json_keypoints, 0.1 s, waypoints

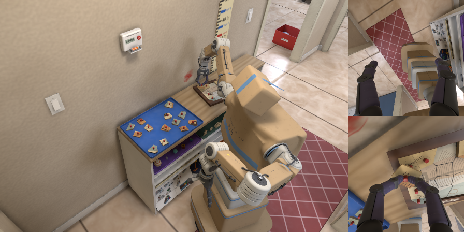R -9 -734 77, 0 0 -100, -99 12 0, 6, tips 0 -13 146, 0 10 146. L 369 163 182, 1 0 -100, 0 -100 0, 126, tips 0 75 146, 0 -74 147. Base. Camera 707 693 1286, -23 -67 -70, -95 31 1
{"right": {"points": [-8.8, -734.6, 196.9, 3.9, -736.0, 76.9, -22.3, -732.7, 77.0], "thumb": [0.0, -13.1, 145.6], "index": [0.0, 10.0, 146.1]}, "left": {"points": [368.5, 163.6, 301.5, 369.1, 90.2, 181.7, 369.4, 236.3, 181.4], "thumb": [0.0, 74.5, 146.0], "index": [0.0, -74.0, 146.6]}, "base": [0.0, 0.0, 0.000]}

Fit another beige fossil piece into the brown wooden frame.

{"right": {"points": [-47.4, -744.6, 197.7, -38.0, -743.8, 77.7, -57.8, -746.2, 77.8], "thumb": [0.0, -3.3, 141.5], "index": [0.0, -4.9, 139.2]}, "left": {"points": [369.1, 163.6, 301.3, 369.8, 90.2, 181.5, 370.1, 236.3, 181.1]}, "base": [-0.5, -0.3, 0.000]}
